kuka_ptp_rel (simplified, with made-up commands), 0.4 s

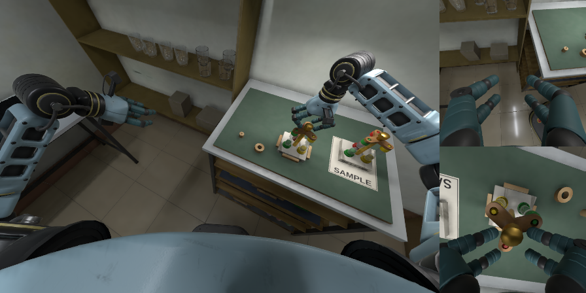R joints 66 55 -59 95 -102 101 134, 503 -293 131, 1 3 -100, 16 99 3, 36, tips 18 -26 111, 19 26 111, -19 26 110, -19 -26 110. L joints -2 60 16 133 -107 77 -87, 461 277 203, 58 -34 -74, -50 -86 0, 43, tips 19 29 131, 19 -30 131, -19 -29 131, -19 29 131. Torso joints 727. Base. Camera 123 5 553, 54 3 -84, 6 -100 0

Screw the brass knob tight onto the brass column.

R: PTP_REL {A1 3.37, A2 1.77, A3 2.08, A4 1.85, A5 2.21, A6 4.22, A7 -1.73}
R: GRIP(36.2)
L: PTP_REL {A1 -0.06, A2 -0.02, A3 0.08, A4 0.06, A5 0.00, A6 0.02, A7 0.01}
L: GRIP(42.3)
